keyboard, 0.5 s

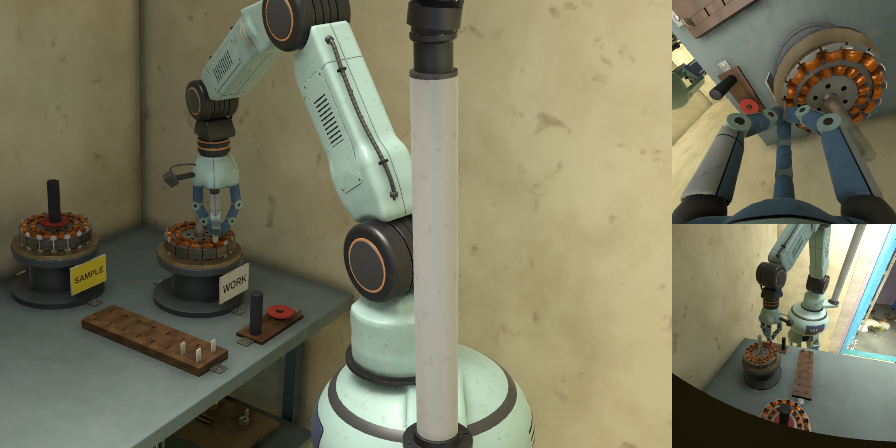R -181 629 1544, 6 100 2, -9 -2 100, 2, tips 0 -7 146, 6 4 145, -10 6 147. Base. Camera 806, 3 37 93, 100 -7 0

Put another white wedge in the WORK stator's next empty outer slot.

> a1 f14 w1 x2
